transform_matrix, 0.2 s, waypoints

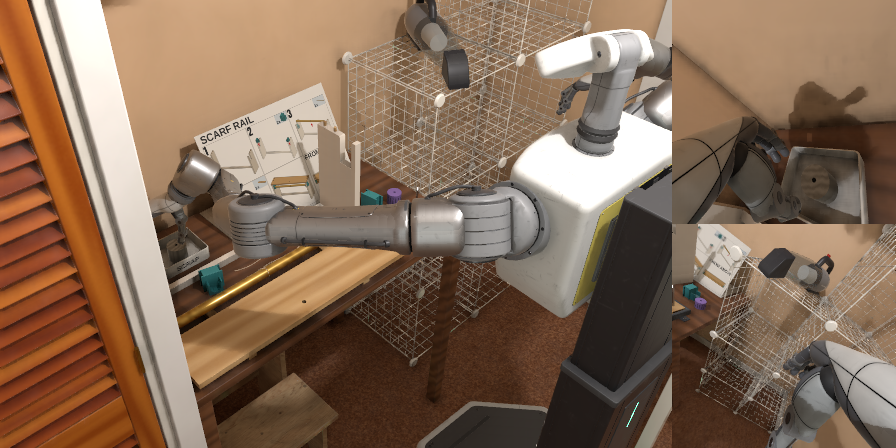R 355 -511 240, 0 0 -100, 100 0 0, 104, tips 9 -10 133, 25 112 135, 7 113 135, -11 113 131. L 801 493 88, -3 4 -100, -71 -71 0, 57, tips 13 -14 134, 25 -88 136, 7 -87 135, -12 -88 132. Base. Camera -406 933 1107, 61 -49 -63, -63 -77 -1
right matrix: 0.000 1.000 -0.002 0.355 1.000 0.000 0.002 -0.511 0.002 -0.002 -1.000 0.240; gripper: 0.104; thumb: 0.009 -0.010 0.133; index: 0.025 0.112 0.135; middle: 0.007 0.113 0.135; ring: -0.011 0.113 0.131
left matrix: 0.707 -0.707 -0.035 0.801 -0.706 -0.707 0.039 0.493 -0.052 -0.003 -0.999 0.088; gripper: 0.057; thumb: 0.013 -0.014 0.134; index: 0.025 -0.088 0.136; middle: 0.007 -0.087 0.135; ring: -0.012 -0.088 0.132
base: 0.000 0.000 0.000

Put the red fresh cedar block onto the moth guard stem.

right matrix: 0.000 1.000 -0.003 0.355 1.000 0.000 0.003 -0.511 0.003 -0.003 -1.000 0.240
left matrix: 0.702 -0.707 -0.088 0.787 -0.702 -0.707 0.087 0.543 -0.124 0.000 -0.992 0.091; middle: 0.007 -0.088 0.135
